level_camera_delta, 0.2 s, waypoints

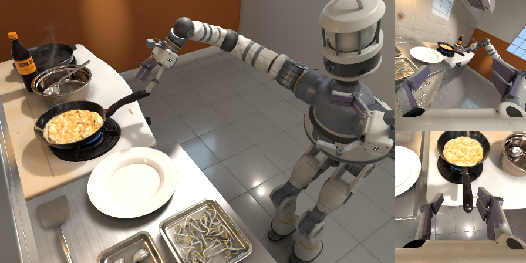R -187 588 922, -62 73 -28, -45 -4 89, 72. L 306 467 562, -88 7 47, 40 -41 82, 120. Camera 737, 0 67 74, 100 0 0

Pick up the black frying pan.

R473507507497520498500 L500500500500500500500
